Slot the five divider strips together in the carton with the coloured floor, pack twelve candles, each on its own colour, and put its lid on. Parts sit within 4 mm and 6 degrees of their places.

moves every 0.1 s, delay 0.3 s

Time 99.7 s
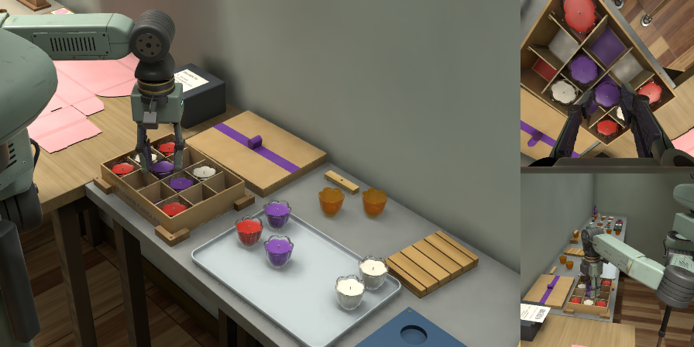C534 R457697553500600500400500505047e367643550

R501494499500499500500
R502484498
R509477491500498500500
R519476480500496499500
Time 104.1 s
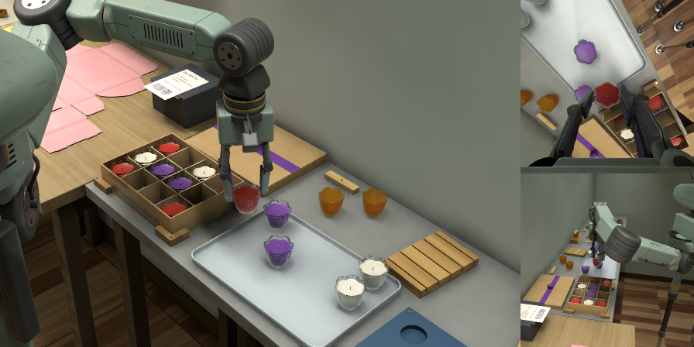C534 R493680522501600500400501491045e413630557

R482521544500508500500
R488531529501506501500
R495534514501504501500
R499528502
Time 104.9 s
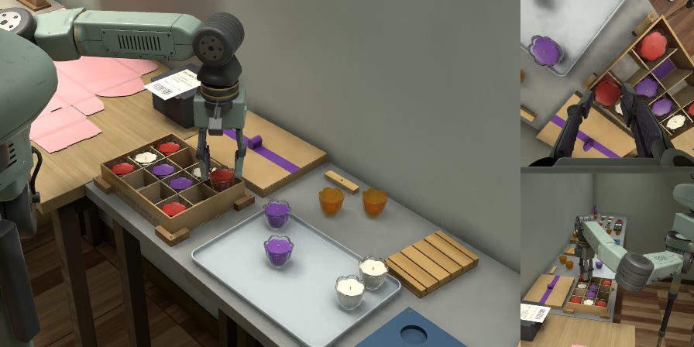C534 R485695542500600500400500506045e397644560

hold
hold
R500500500500500500509
hold
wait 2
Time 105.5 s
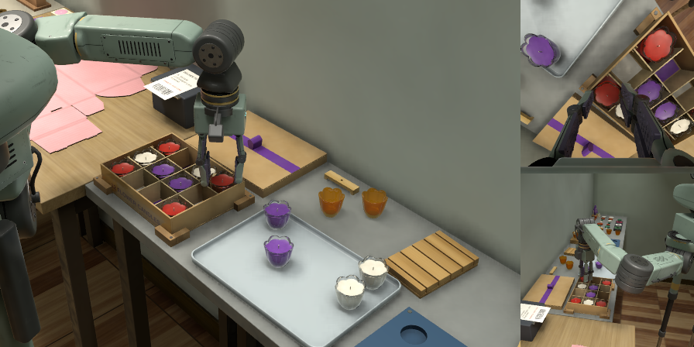C534 R485696542500600500400500506046e397644560

R501494499500501500500
R502484496500503500500
R507477487500507500500
R515478474500511500500
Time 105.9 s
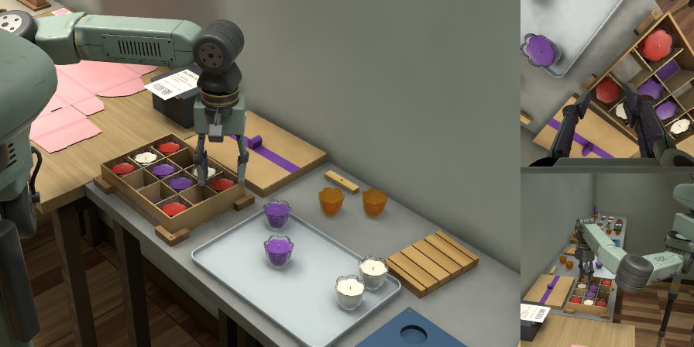C534 R485696542500600500400500506054e397644560

R522483462500514500500
R525491456500515500500
R527496453500516500500
R527499453499516500500
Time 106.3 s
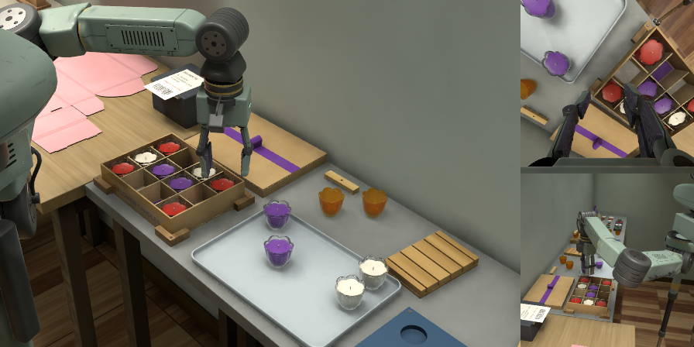C534 R490687533500600500402500520054e405639560

R527502452499516500500
R526506455500515499500
R523512461500514499500
R517519469499512500500
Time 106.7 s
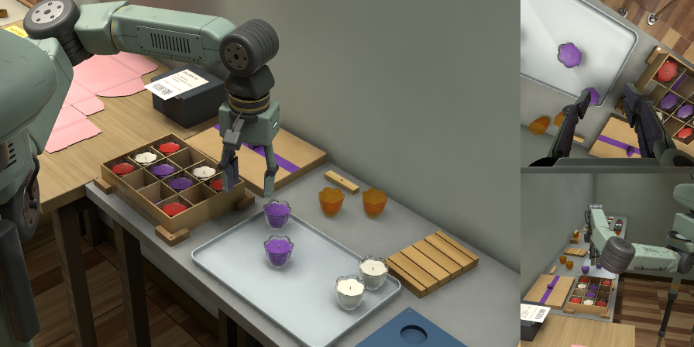C534 R500686515499600500408499539054e425637558

R510520481499509500500
R504516492
R501509498500502499500
hold
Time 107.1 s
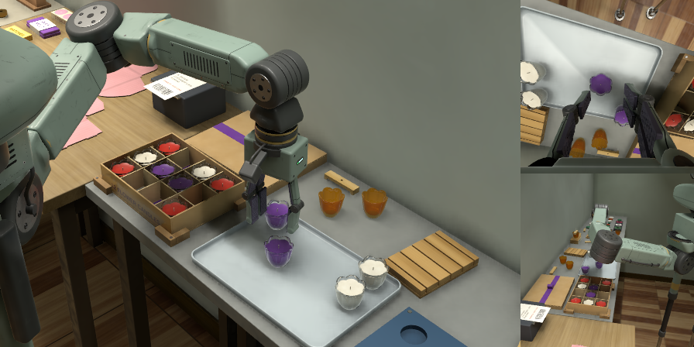C534 R509692500499600500417499556054e438640555

hold
hold
R500504501
R500508501
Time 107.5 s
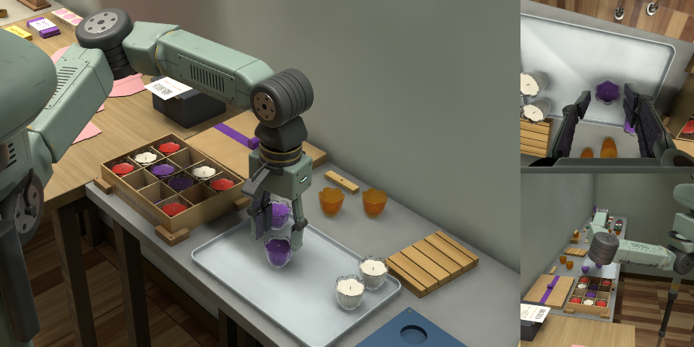C534 R510695499500600500419500559054e439641555

R500509501
R500506501
R500504501
R500502500
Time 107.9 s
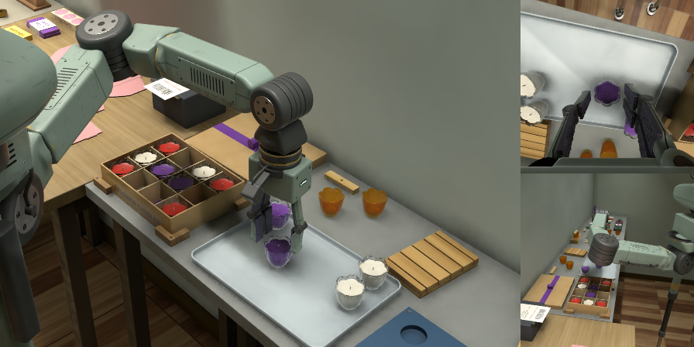C534 R509698500500600500419500559054e439642556

hold
hold
R500500500500500500489
hold
hold
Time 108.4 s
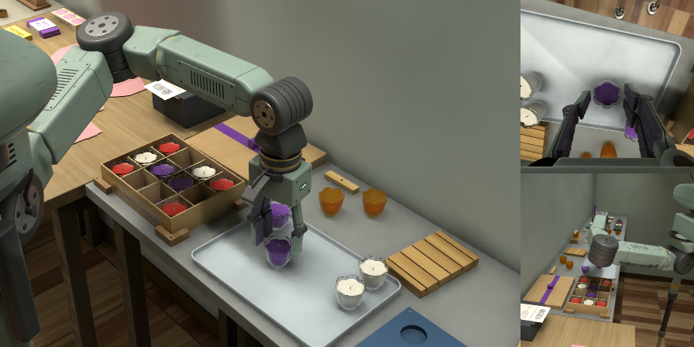C534 R510699500500600500419500559054e439643556

hold
hold
hold
R500495500
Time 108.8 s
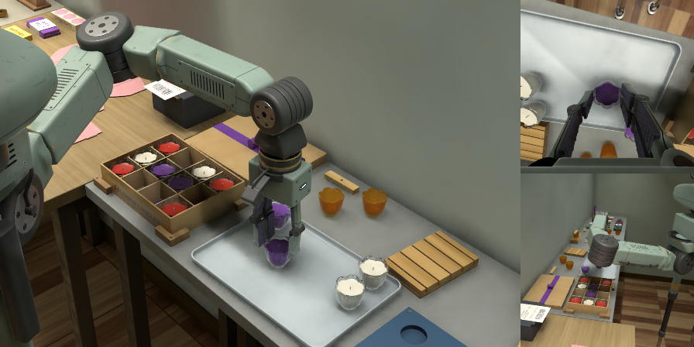C534 R510699500500600500419500559045e439643556

R500485500
R498473501500501500500
R494463504500503500500
R484462511500506500500
R471471519500508500500
R461483526500510500500
